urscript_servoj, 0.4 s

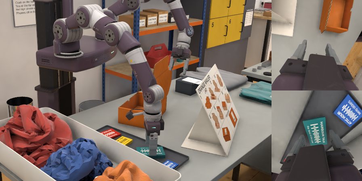R joints 17 61 34 49 0 35 -47, 522 -328 39, 0 0 -100, 49 -87 0, 83. L joints 23 53 -3 103 39 47 -145, 454 240 189, -1 -50 -86, -100 1 0, 66. Torso joints 814. Base. Camera 929 -1506 731, -35 87 -34, 92 39 3
servoj([0.2951, 1.0732, 0.5911, 0.8562, 0.0065, 0.6171, -0.8122]) # right
rq_move(29) # right
servoj([0.3947, 0.9289, -0.0585, 1.7999, 0.6854, 0.8223, -2.5336]) # left
rq_move(76) # left
set_torso([0.814])
set_base([0.000, 0.000, 0.0000])

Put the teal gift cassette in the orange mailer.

servoj([0.2928, 1.1432, 0.5740, 0.8135, 0.0061, 0.6077, -0.8154]) # right
servoj([0.3952, 0.9284, -0.0582, 1.8008, 0.6857, 0.8220, -2.5347]) # left
set_base([0.000, 0.000, -0.0001])
